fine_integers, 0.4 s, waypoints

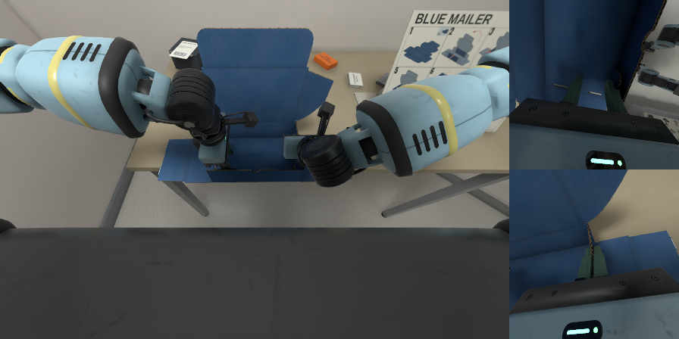R 508 -122 55, 76 2 -65, 2 -100 0, 2. L 438 74 53, 9 -12 -99, -100 1 -9, 40. Base. Head 0 62. Camera 197 1 446, 47 0 -88, 0 -100 0
50781,-12209,5469,-28437,-298,-13027,219,43821,7370,5305,21851,-22126,2354,3951,0,0,0,1,10819

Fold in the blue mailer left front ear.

51194,-12660,3988,-28481,-26,-13355,0,47979,10404,5751,21569,-21872,6614,2,-16,-8,0,-14,10810
